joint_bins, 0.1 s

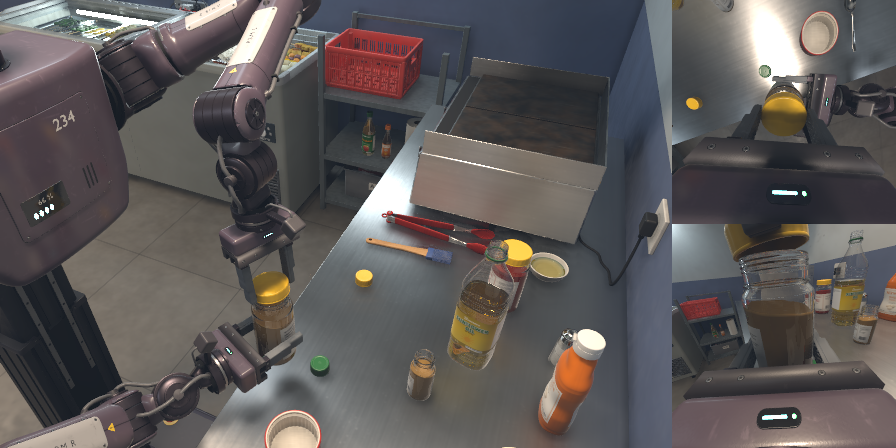R joints 54 30 -122 96 45 6 -125, 405 114 1006, 40 92 0, 92 -40 -1, 68. L joints 121 35 -116 127 -66 8 154, 397 102 1118, 12 -6 -99, -43 -90 0, 63. Torso joints 864. Camera 725 -379 1693, -32 72 -62, 91 41 1

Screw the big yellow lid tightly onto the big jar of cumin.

128 128 128 128 128 128 128 135 127 127 128 127 128 128 128 137 128
